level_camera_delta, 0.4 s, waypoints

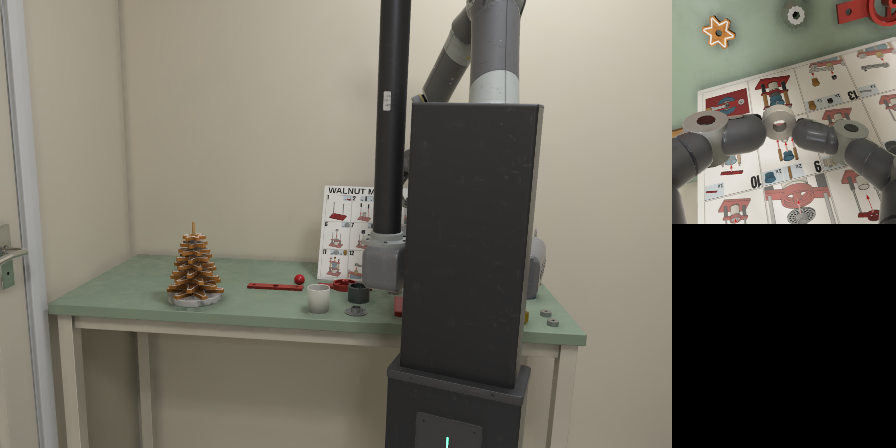R 225 260 1548, -7 100 6, -92 -9 39, 16, tips 0 -24 158, 30 94 176, 0 16 160, -30 95 176. Base. Camera 491, 0 19 98, 100 -2 0

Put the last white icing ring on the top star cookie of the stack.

R355498473501520502485t500505498i500500500m500491495r500500500 B500500500
